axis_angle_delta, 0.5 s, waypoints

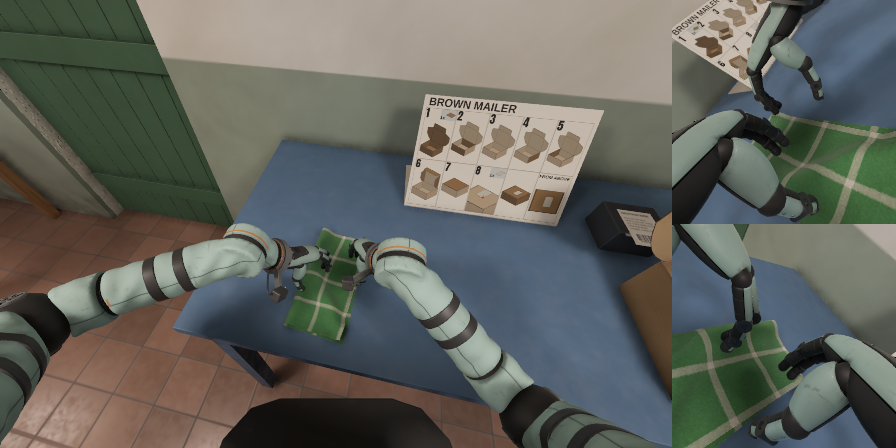R 439 -46 60, 1 15 -99, 99 16 4, 56, tips 13 5 104, 18 73 105, 3 73 105. L 414 48 61, -8 -14 -99, -69 72 -4, 56, tips 12 -5 104, 18 -74 105, 3 -73 105. Base. Head 0 46. Camera 117 1 607, 63 0 -77, 0 -100 0

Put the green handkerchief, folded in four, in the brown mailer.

right position: -1.5 2.4 -2.5; rotation: 0.36 0.04 -0.93 13.5; gripper: 5.6; thumb: 0.0 0.0 0.0; index: 0.0 0.0 0.0; middle: 0.0 0.0 0.0
left position: 3.2 0.2 -2.5; rotation: -0.24 0.21 0.95 15.2; thumb: 0.0 -0.1 0.0; index: 0.0 0.1 0.0; middle: 0.0 0.0 0.0
base: 0.0 0.0 0.0
head: -0.1 0.2
